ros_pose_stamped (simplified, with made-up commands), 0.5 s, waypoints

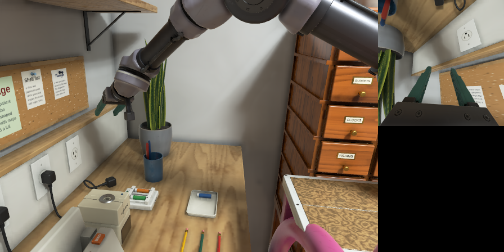R 541 727 266, 52 61 -60, -67 72 15, 50. Camera -270 333 508, 94 14 -32, 15 -99 1
pose: {position: {x: 0.5407, y: 0.7273, z: 0.2662}, orientation: {x: -0.295, y: 0.844, z: 0.227, w: 0.387}}
gripper: {position: 0.0497}

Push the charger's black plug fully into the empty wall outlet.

pose: {position: {x: 0.5578, y: 0.7024, z: 0.2242}, orientation: {x: 0.271, y: 0.896, z: 0.286, w: 0.204}}
